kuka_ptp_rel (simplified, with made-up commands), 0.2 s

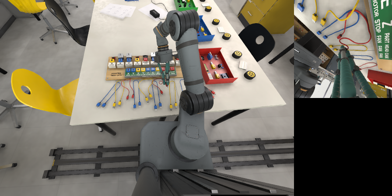R joints 13 -30 46 89 -30 101 -121, 438 39 68, -60 -17 -78, 75 22 -63, 15. Torso joints 637. Base. Head 0 63. Camera 4 169 700, 45 0 -89, 0 -100 0

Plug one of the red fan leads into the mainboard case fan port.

PTP_REL {A1 3.66, A2 -3.11, A3 -10.05, A4 7.37, A5 3.91, A6 -7.72, A7 4.19}
GRIP(0.0)
